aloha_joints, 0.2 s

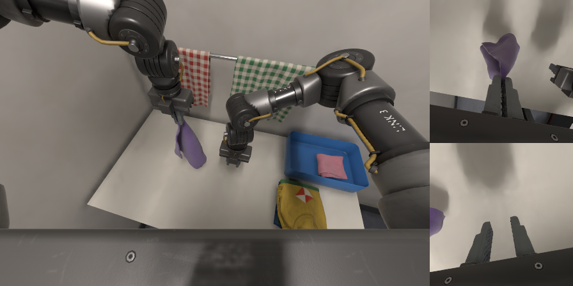R joints 88 9 -113 109 -69 -9 25, 422 -75 162, 0 0 -100, -27 -96 0, 28. L joints 117 18 -109 115 -69 15 -10, 475 117 369, 6 -2 -100, -27 -96 0, 4. Torso joints 854. Base. Head 0 56. Camera 121 0 757, 56 0 -83, 0 -100 0
[2.038, 0.309, -1.904, 2.000, -1.206, 0.264, -0.171, 0.03, 1.543, 0.150, -1.971, 1.895, -1.197, -0.153, 0.428, 0.26, 0.854, 0.000, 0.000, 0.000, 0.001, 0.977]

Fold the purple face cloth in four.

[2.038, 0.309, -1.904, 2.000, -1.205, 0.264, -0.173, 0.00, 1.543, 0.150, -1.971, 1.896, -1.197, -0.153, 0.428, 0.26, 0.854, 0.000, 0.000, 0.000, 0.000, 0.977]
